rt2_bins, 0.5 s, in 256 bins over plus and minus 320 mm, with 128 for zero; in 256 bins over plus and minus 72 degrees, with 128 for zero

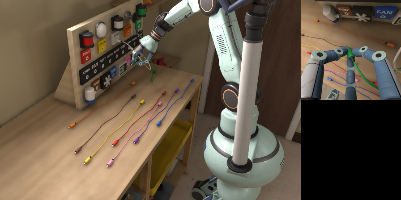R 525 -135 214, 45 40 -79, -21 -82 -54, 10, tips 0 -16 145, 10 6 144, -10 5 144. Base. Camera -103 1043 877, 34 -76 -56, -90 -44 4

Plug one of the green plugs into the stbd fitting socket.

0 129 75 147 141 101 95 254 128 130 127 126 127 126 130 127 126 128 128 128
